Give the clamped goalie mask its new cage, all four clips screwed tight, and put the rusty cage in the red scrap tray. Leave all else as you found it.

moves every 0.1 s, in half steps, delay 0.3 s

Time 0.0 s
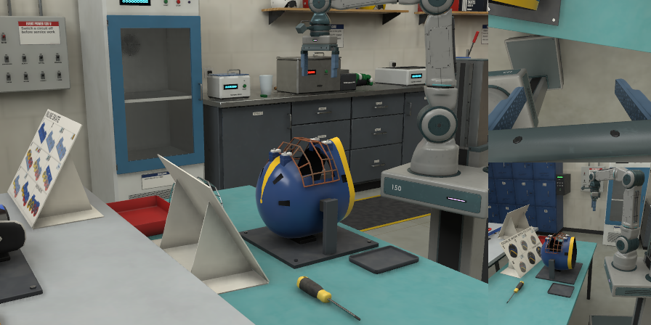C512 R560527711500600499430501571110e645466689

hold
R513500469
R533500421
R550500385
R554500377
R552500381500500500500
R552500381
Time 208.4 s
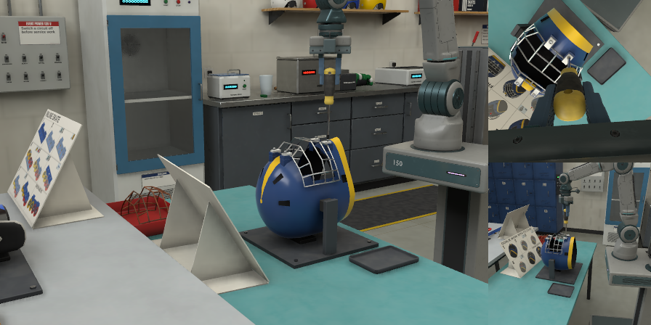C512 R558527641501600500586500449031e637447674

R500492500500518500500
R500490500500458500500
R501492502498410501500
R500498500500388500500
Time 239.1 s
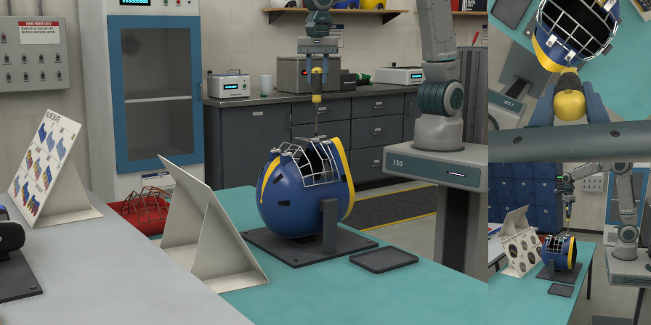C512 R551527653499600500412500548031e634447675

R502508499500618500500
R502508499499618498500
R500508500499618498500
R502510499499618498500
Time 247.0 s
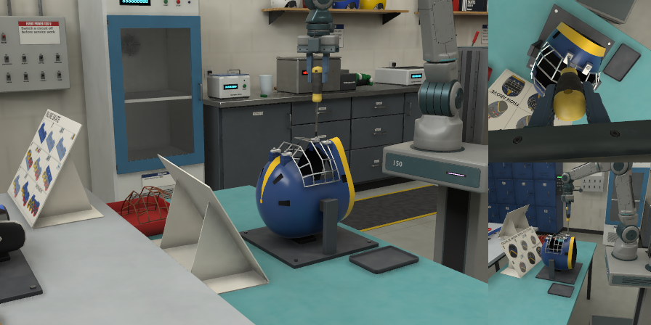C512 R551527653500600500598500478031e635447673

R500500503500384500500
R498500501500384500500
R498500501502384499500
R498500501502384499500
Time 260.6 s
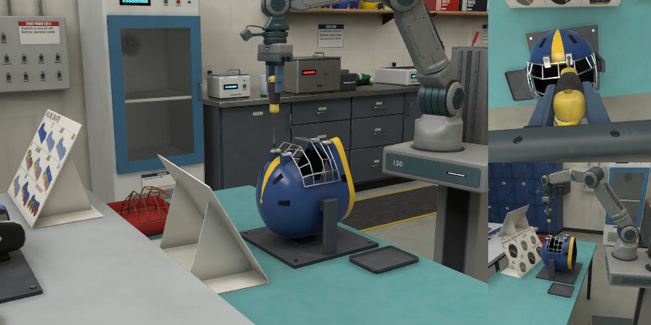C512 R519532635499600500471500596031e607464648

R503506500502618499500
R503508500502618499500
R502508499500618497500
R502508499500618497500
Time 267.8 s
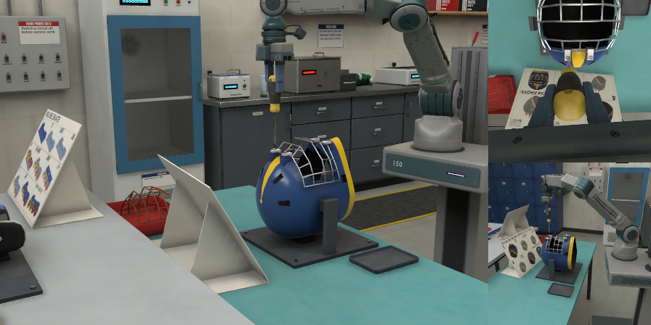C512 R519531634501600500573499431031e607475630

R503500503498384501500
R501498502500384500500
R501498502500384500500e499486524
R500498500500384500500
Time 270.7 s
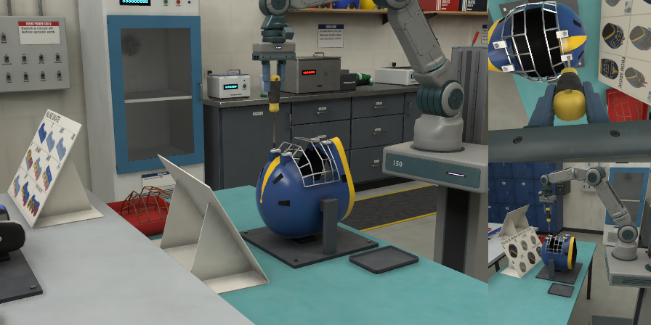C512 R518532634500600500410500456031e603462658

R501508502500618500500e505506478
R501508502499618498500e505506478
R500508500499618498500e505506475
R500508500499618498500
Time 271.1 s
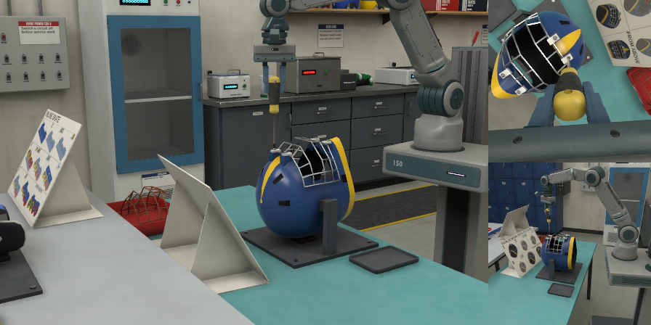C512 R519532634499600500402499518031e605463653

R502508499500618500500
R502508499500618500500
R502508499499618498500
R502510499499618498500e503514469
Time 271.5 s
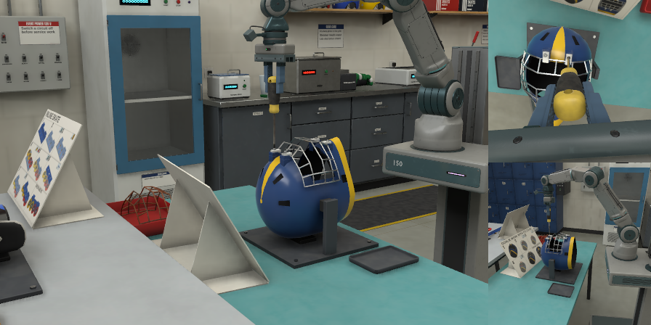C512 R519532635499600500458500591031e606464649

R502510499499616498500e505516465
R503510497502618499500
R502510496502618499500
R500510497500618497500
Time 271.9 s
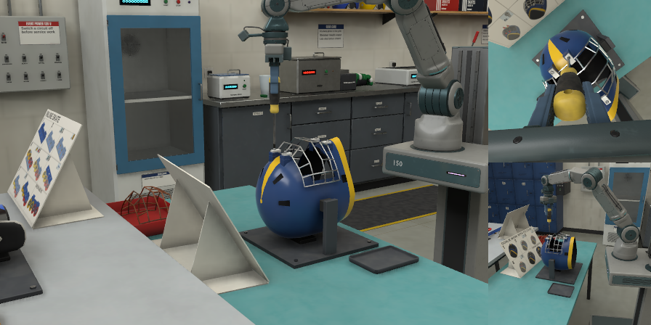C512 R519532635499600500541500591031e607466643

R502510499499618498500
R502510496500618497500
R502510496500618497500e498526463
R502512496500618497500e498530463
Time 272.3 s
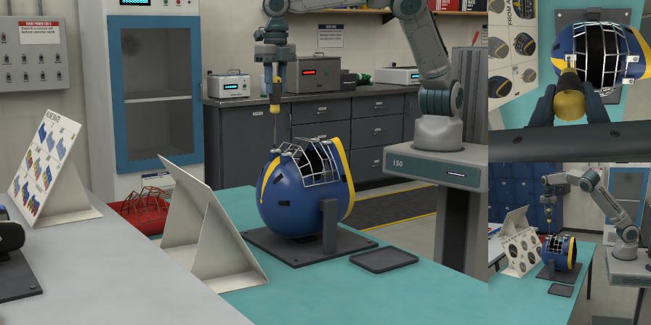C512 R519532635500600500592500539031e608470637

R502512496500618497500e497530466
R500512497500618497500
R499510496500610497500
R500502497500570497500
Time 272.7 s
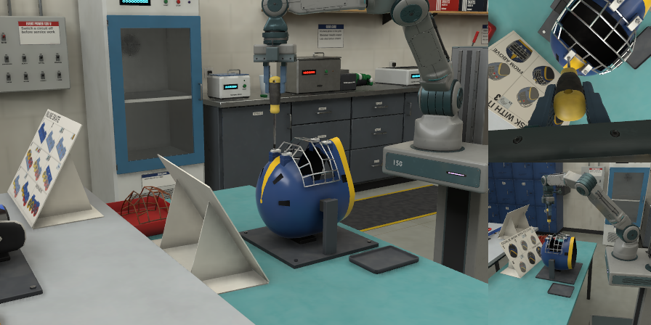C512 R519532634499600500584500446031e608475630

R500494497500518497500
R502492499500458497500
R504494502499410498500
R503498503497388500500e505476525
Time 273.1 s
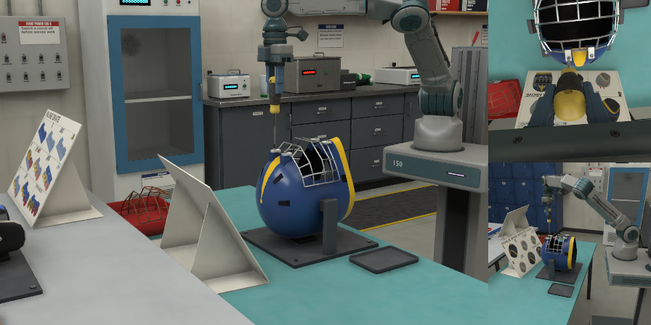C512 R519532634500600500548500412031e607478627

R501498502498384501500
R500500500500384500500
R500498503500384500500
R500498503498384501500
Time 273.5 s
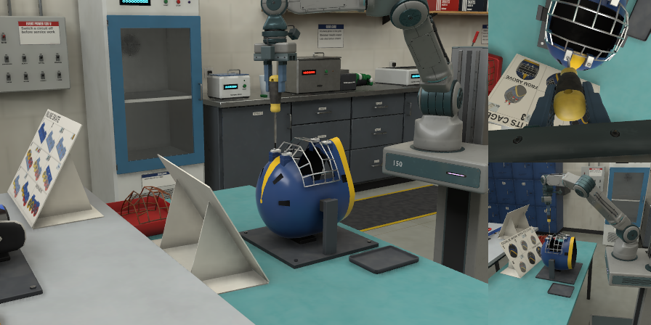C512 R519531634501600500591499458031e608473632

R500498503498384501500
R500498503500384500500e499486524
R498498501500384500500
R498500501500384500500
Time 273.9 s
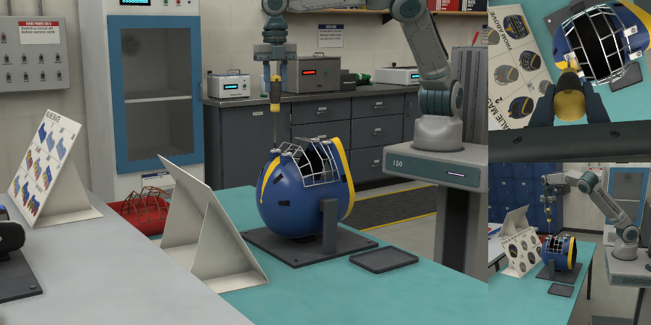C512 R519531634500600500591500541031e608468639

R498498501501384502500
R498498501500384500500
R497498500500384500500
R497500500500384500500e495494519
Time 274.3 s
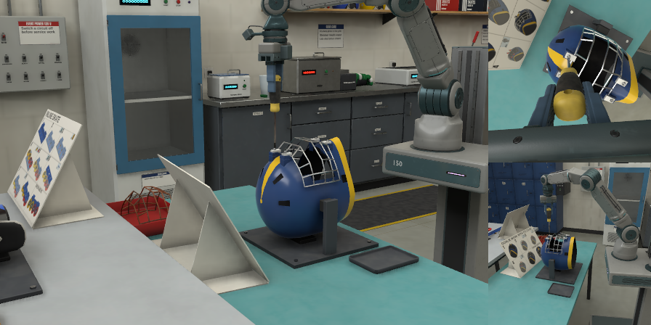C512 R519531635500600501519499598031e607465645

R499500498500384500500
R500498497500384500500
R499498498500384500500
R498500501500384500500
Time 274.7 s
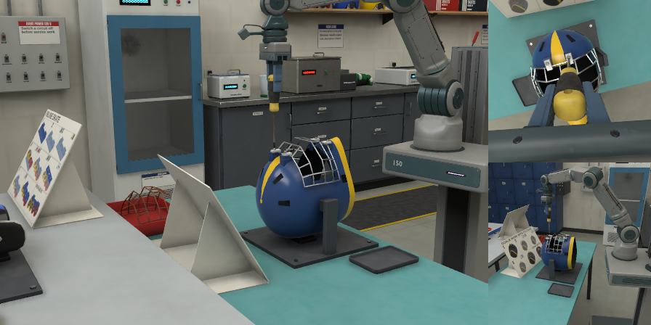C512 R519531635500600500438500579031e606464650

R499500498500384500500
R500498497500384500500
R500498497500392500500
R500500500500432500500
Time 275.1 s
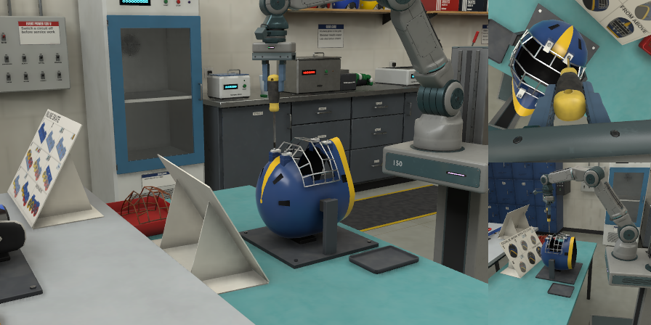C512 R518531635500600500401500515031e604463655

R500500500498474501500
hold
R500498500500500500500
hold
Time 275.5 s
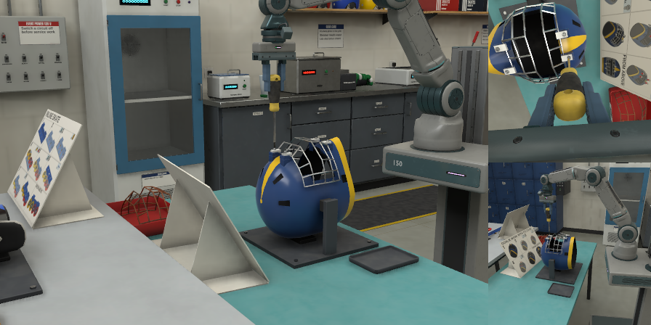C512 R518531634500600499411500454031e603462658

R500500500
hold
R501500502
R501502504
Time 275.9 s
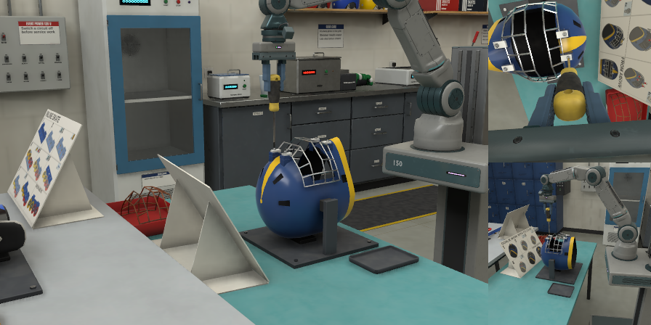C512 R518531634500600499411500454031e603462658

R500508503e502502493
R501514502500506500500
R502512499500546500500
R500506503500590500500
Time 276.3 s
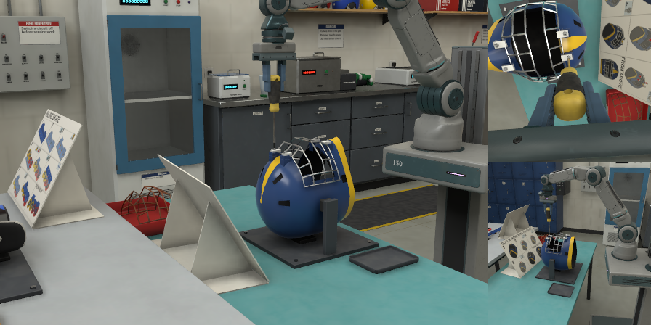C512 R518532634500600499411499455031e604462657

R500508503500614497500
R500508503500618497500
R501508502502618499500
R501508502502618499500e506510469
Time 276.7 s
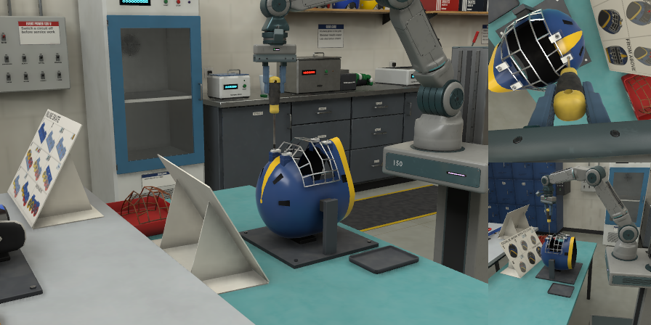C512 R518533635499600499400499507031e605463655

R501508502502618499500
R501508502502618499500
R501508502502618499500
R501508502502618499500
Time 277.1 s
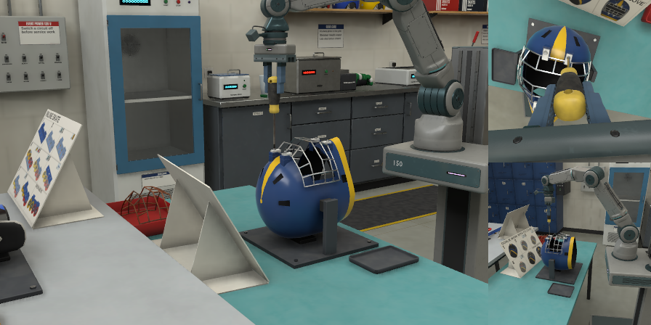C512 R519532635499600500449500586031e606464650

R503508500502618499500
R503510500502618499500e505516465
R503510500502618499500e502518462
R502510499503618497500e501520463
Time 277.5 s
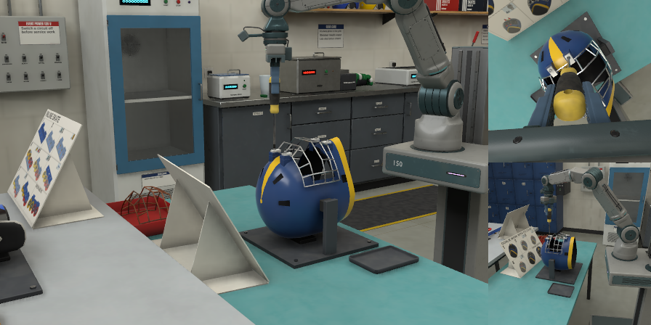C512 R519532635499600500521501598031e607465645

R502510499503618497500e499520464
R502510499500618497500e500522466
R502510499500618497500
R502510499503618497500
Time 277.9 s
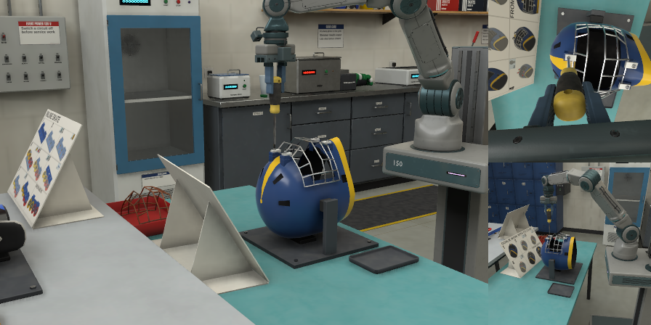C512 R519532635499600500592501539031e608469638

R500510497503618497500
R502512499502618496500
R500512500502618496500e493534464
R499510498502610496500
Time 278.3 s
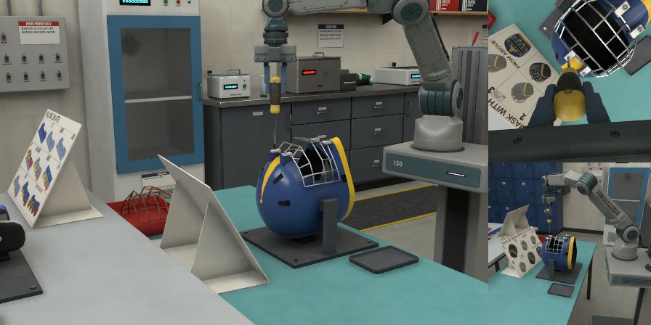C512 R519532634499600499594501465031e608473632

R500502497503570497500
R502494499503520497500
R504492502502458499500
R504492505500410497500
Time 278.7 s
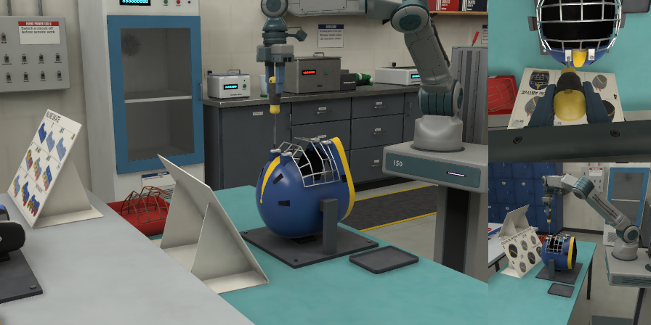C512 R519532634499600500547500412031e607478627

R504496505500388500500
R498500501498386501500e503478526
R500500500500384500500
R501498502500384500500
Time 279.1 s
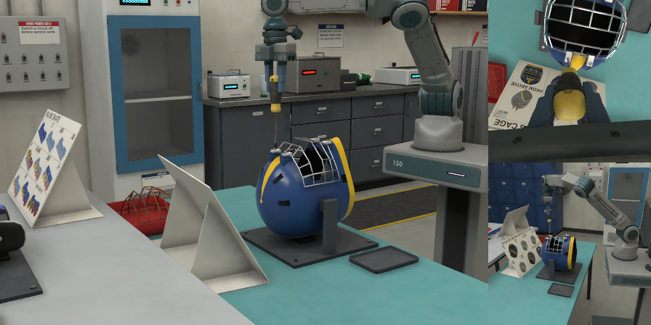C512 R519531635500600500586500448031e608474631

R500498503500384500500
R500498503500384500500
R498498501500384500500e498486525
R498498501500384500500
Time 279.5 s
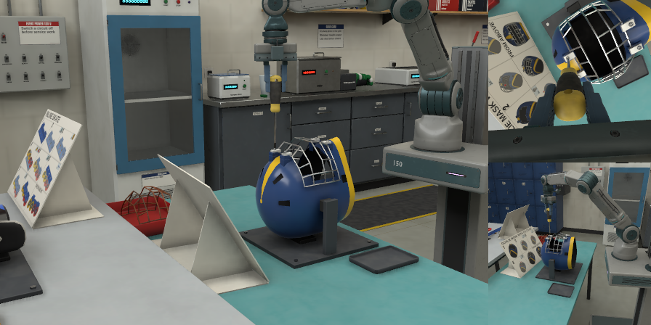C512 R520531635500600501591500540031e608469637

R498500501500384500500
R498498501500384500500
R498498501500384500500
R497498500500384500500
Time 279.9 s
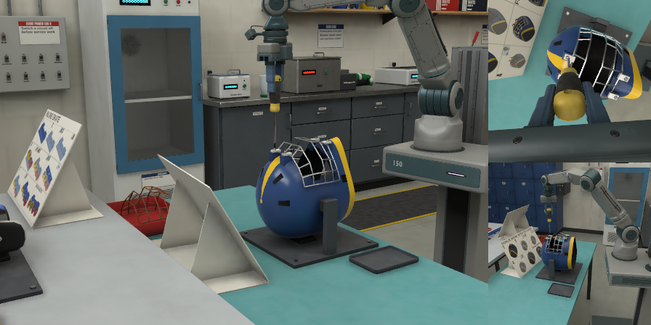C512 R519531635500600501539499592031e607466643

R497500500500384500500e495494519
R499500498500384500500
R500500497500384500500
R499498498500384500500
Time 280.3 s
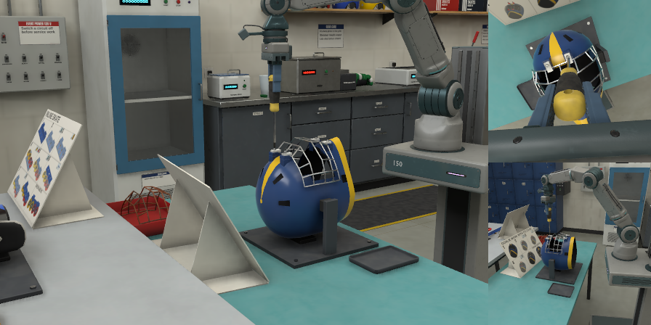C512 R519531635499600500447500585031e606464649

R499498498500384500500
R499498498500384500500
R500498497500384500500
R500500500500392500500
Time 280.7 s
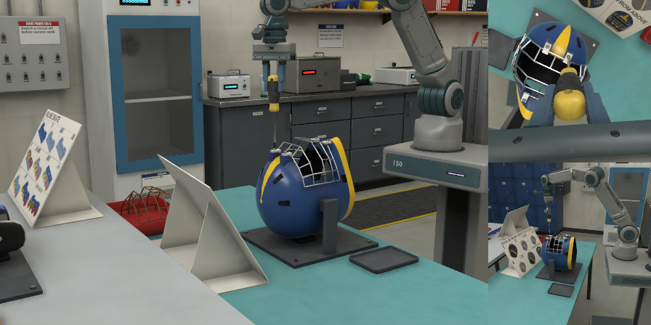C512 R518531635500600500403500526031e605463654

R500500500500430500500
hold
hold
R502500499500500500500
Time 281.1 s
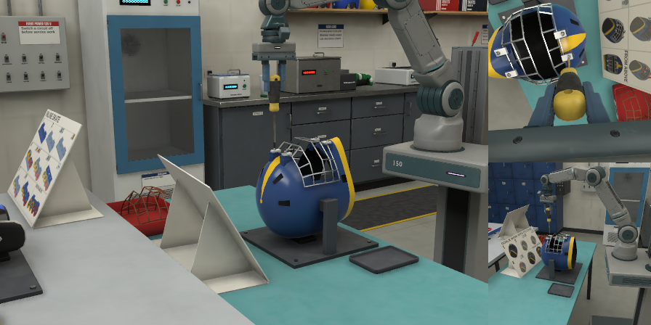C512 R518531635500600499411500455031e603462658

hold
R499500498
R497502497
R499508498e501502492
R500514500500508500500
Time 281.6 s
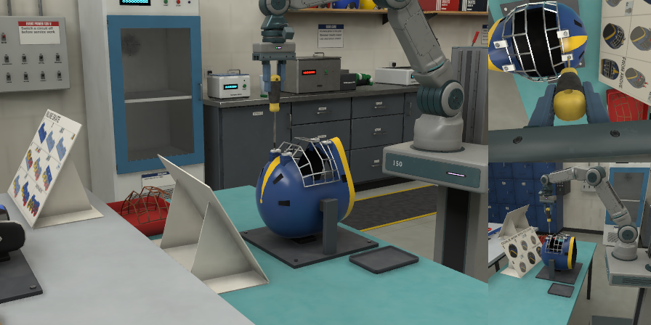C512 R518531634500600499411500454031e603462658

R500510500500546500500
R498508501500590500500
R498508501500614500500
R500508503500614500500
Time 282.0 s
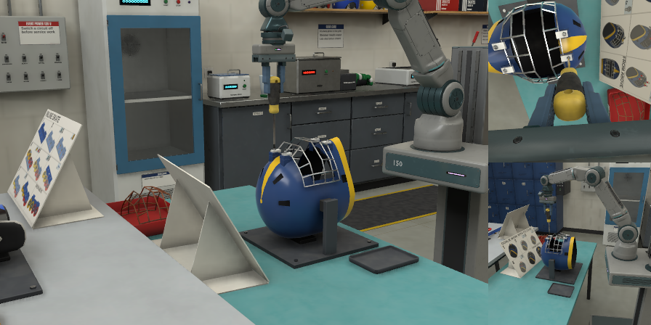C512 R518532634500600500403500475031e604463656

R500508500500586500500
R500508500500558500500
R500508500500544500500
R500508500500540500500e503504485
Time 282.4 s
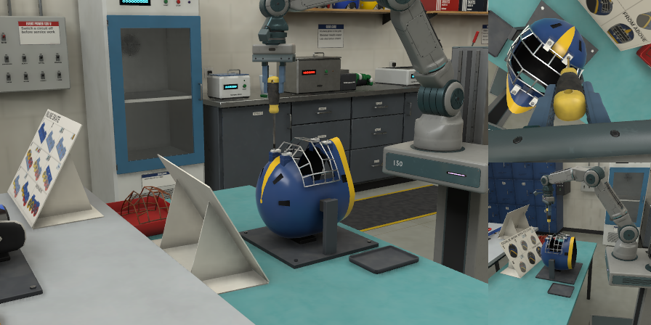C512 R518532635500600500408500539031e605463653

R498510501500538500500
R500510500500544500500
R500510500500572500500
R500510500500600500500
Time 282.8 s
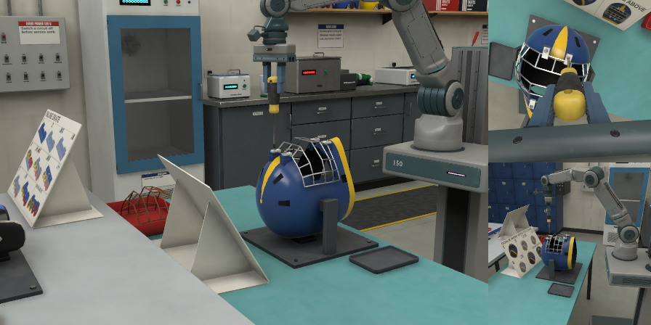C512 R518532635499600500424500565031e605464651

R500510500502614499500
R500510500502618499500
R503508500500618500500e504514468
R503510500500618500500e506516464
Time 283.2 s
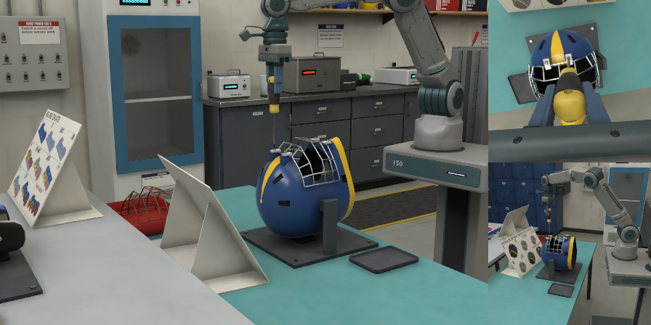C512 R519533635499600500489500599031e606465647

R502510499502620499500
R499500498500476500500
hold
hold
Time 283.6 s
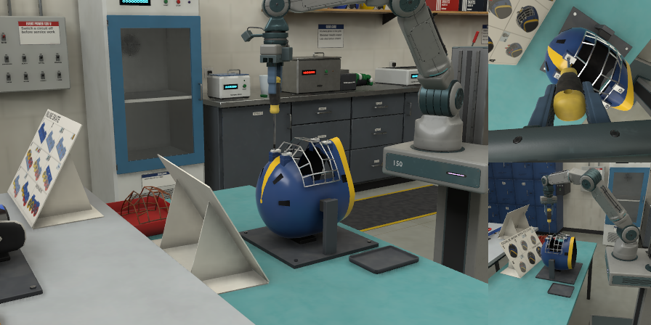C512 R519532635499600500558500581031e607468641

hold
hold
R500500500500508500500
R500496500500516500500
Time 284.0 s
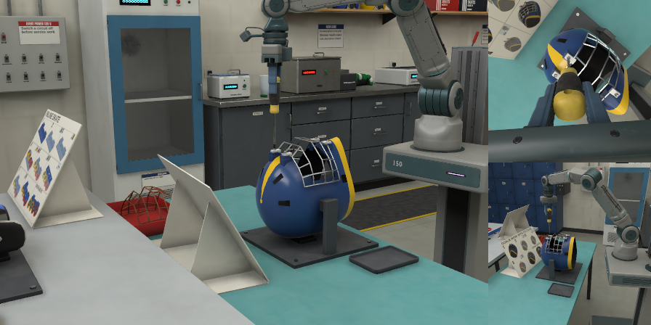C512 R519532635499600500530500595031e607466644

R500488500500512500500
R500482500500496500500
R503486497500456500500
R504494492500416500500
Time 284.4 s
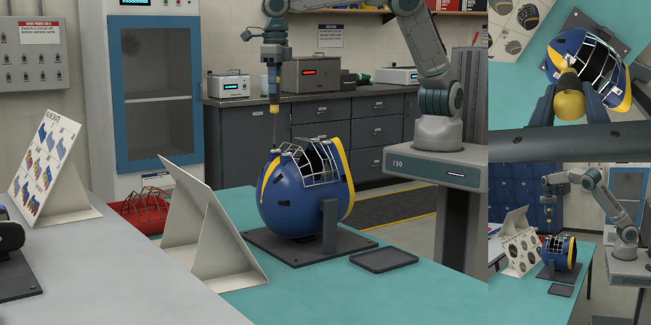C512 R519532635500600500537500593031e607466643

R504498489500396500500
R504498489500390500500
R505498488500390500500e502494514
R505498488501390502500
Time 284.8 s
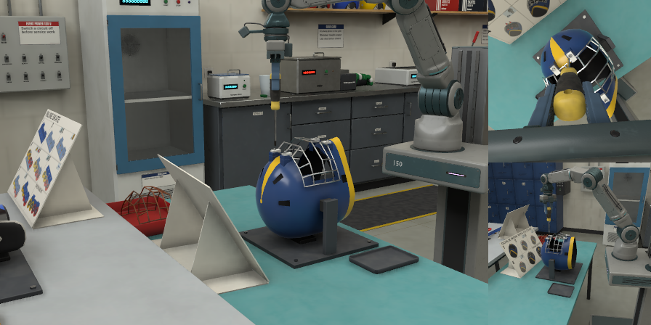C512 R520530633500600500487500599031e607465647

R506500485501392502500
R505500488500392500500
R505498488500390500500
R506498485500390500500
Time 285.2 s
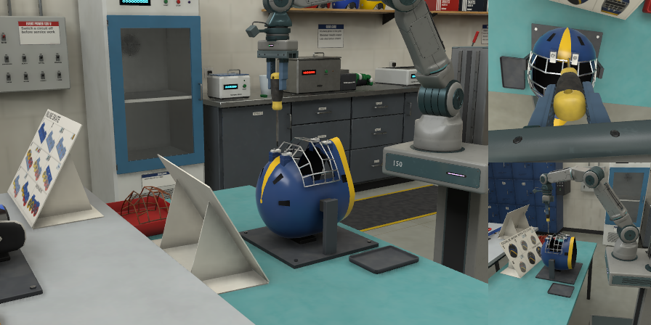C512 R521530630499600500419499559031e607463650

R508498485500390500500
R507498486500390500500
R507498486500392500500
R508498485501392502500e501498507
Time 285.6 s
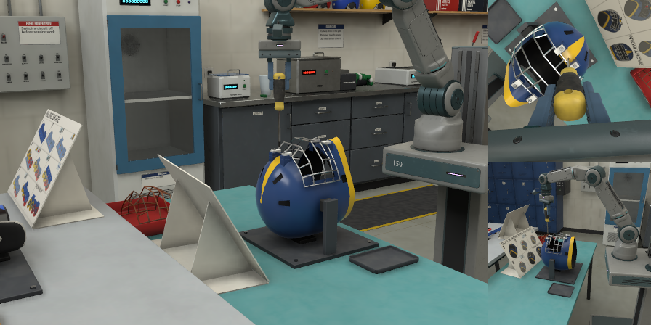C512 R522530627500600499402500482031e606462654

R510500487501390502500e502496506
R510500487500390500500
R508498488500390500500
R508498488500398500500
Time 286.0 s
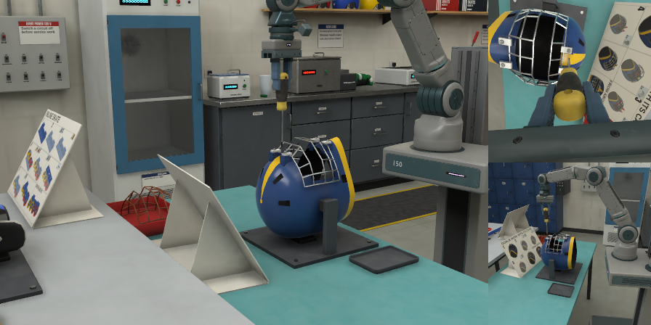C512 R524530624500600500445500417031e606461656

R506498492500436500500
R502500499500476500500
R500500500
hold
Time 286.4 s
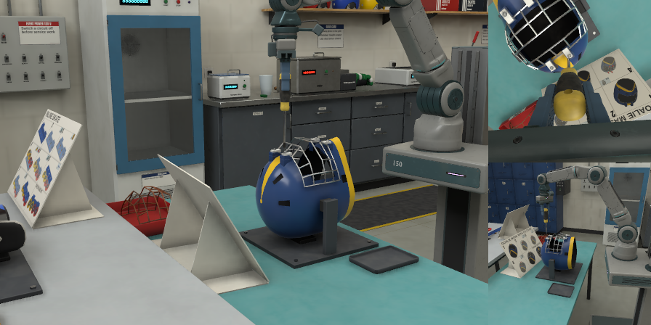C512 R525529622500600500509500400031e606461659

hold
hold
R500502500
R503506500
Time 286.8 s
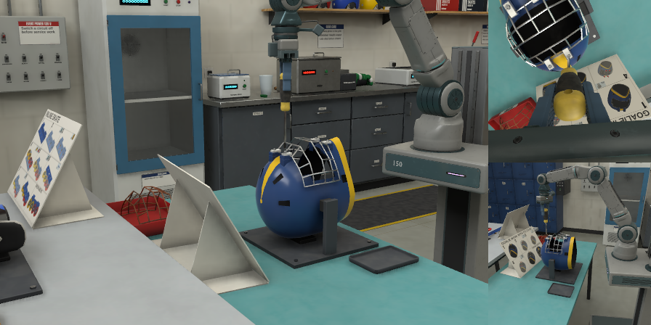C512 R525530622500600500511500401031e606461659

R504508499
R502510499
R500512500
R500512500500506500500
R500508500500542500500
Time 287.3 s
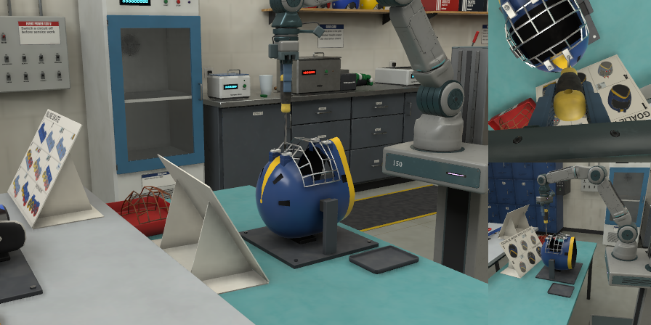C512 R526531622500600500511500401031e606461659

R500506500500582500500
R497506500499604498500
R498506501499608498500
R498506501499608498500e506504476
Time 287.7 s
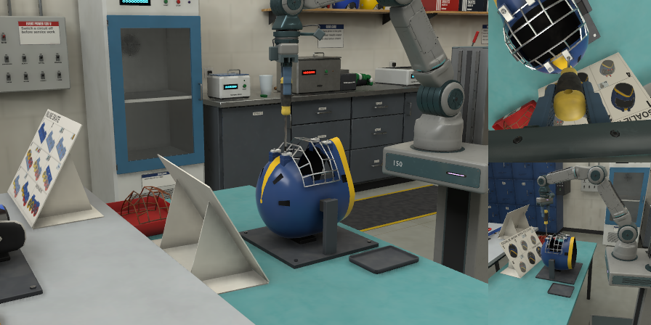C512 R526532622500600500490500400031e606461658

R500506500500608500500
R500506500502608499500
R500506500499600498500
R500506500499564498500
